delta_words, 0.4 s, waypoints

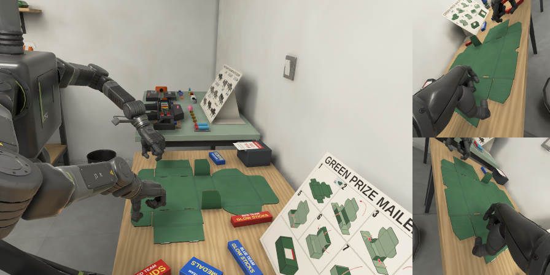R -145 503 712, 7 99 12, 53 -14 84, 29, tips 16 17 107, 16 78 108, 6 44 75, -10 40 66, -21 39 60. L -192 502 1055, 11 99 -10, -74 14 66, 29, tips 16 -17 107, 16 -77 107, 6 -44 74, -10 -40 66, -22 -39 60. Base. Camera 1325, 1 35 94, 100 -4 0

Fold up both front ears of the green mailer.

R right 1 down 39 away 3 open 1t500500500i500500499m500500500r500500500l500500500 L right 1 down 39 away 2 close 1t500500500i500500500m500500501r500501500l500500500 B500500500
